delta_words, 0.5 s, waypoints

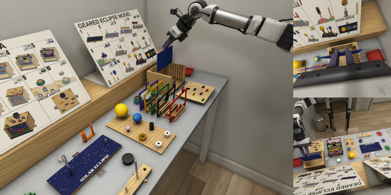R 86 288 907, -53 76 37, 58 0 82, 19. Base. Camera 1260, -2 55 83, 100 4 0

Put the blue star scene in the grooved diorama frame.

R down 52 away 1 close 19
